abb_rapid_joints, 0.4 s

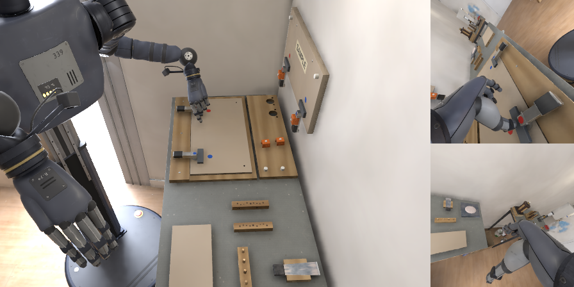R joints 81 50 -57 121 64 -100 61, 505 -188 1302, 0 0 -100, 100 0 0, 96, tips 15 -12 123, 21 106 124, 4 106 125, -13 107 122, -28 104 102. L joints -52 14 50 107 85 -68 -106, 148 478 910, 20 18 -96, -66 75 0, 50, tips 18 -3 125, 15 -93 125, 6 -44 74, -10 -40 66, -21 -39 59. Torso joints 884. Base. Camera 847 -263 1783, -44 53 -72, 77 63 -1
T_ROB_R: MoveAbsJ [81.4,49.8,-57.1,121.4,63.9,-100.0,60.9], vmax, fine, tool0;
T_ROB_R: g_MoveTo 96.0;
T_ROB_R: Set_thumb [14.9,-12.0,123.1];
T_ROB_R: Set_index [21.1,105.6,124.2];
T_ROB_R: Set_middle [3.9,106.3,125.3];
T_ROB_R: Set_ring [-12.5,106.7,121.6];
T_ROB_R: Set_little [-28.2,104.3,102.2];
T_ROB_L: MoveAbsJ [-51.5,14.0,50.2,107.0,85.4,-68.5,-106.2], vmax, fine, tool0;
T_ROB_L: g_MoveTo 49.9;
T_ROB_L: Set_thumb [18.1,-3.4,125.2];
T_ROB_L: Set_index [15.1,-92.9,125.5];
T_ROB_L: Set_middle [6.4,-43.7,73.8];
T_ROB_L: Set_ring [-9.8,-40.2,65.9];
T_ROB_L: Set_little [-21.3,-38.9,59.4];
Set_torso [883.8];
Set_base [0.0,0.0,0.0];

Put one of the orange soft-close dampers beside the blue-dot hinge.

T_ROB_R: MoveAbsJ [81.5,49.5,-57.2,121.4,63.7,-100.2,61.1], vmax, fine, tool0;
T_ROB_L: MoveAbsJ [-51.4,14.3,50.6,106.3,86.8,-69.2,-106.9], vmax, fine, tool0;
T_ROB_L: g_MoveTo 49.1;
T_ROB_L: Set_thumb [15.6,-4.4,124.0];
T_ROB_L: Set_index [15.1,-88.9,125.5];
T_ROB_L: Set_middle [6.4,-43.8,73.3];
T_ROB_L: Set_ring [-9.9,-40.2,66.0];
T_ROB_L: Set_little [-21.0,-38.9,59.4];
Set_base [-0.1,0.0,0.0];
